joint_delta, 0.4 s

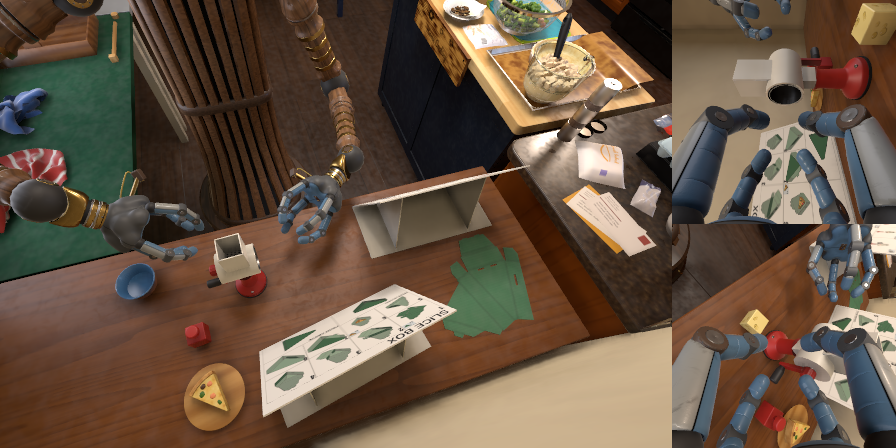R joints 68 77 -98 117 102 -50 29, 623 -143 191, 15 70 -70, 96 8 28, 64, tips 0 -42 179, 41 0 179, 0 42 179, -42 0 179. L joints -73 -23 68 115 94 -40 -22, 653 114 161, 64 -77 0, -54 -45 -71, 57, tips 0 38 179, 38 0 179, 0 -38 179, -38 0 179. Torso joints 354. Base. Camera 1051 84 927, -44 16 -88, 29 96 3

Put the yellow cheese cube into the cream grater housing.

R351589458573251398780500t500500500i500500500m500500500r500500500 L497500504502495500507501i500500500m500500500r500500500 T497 B500500500
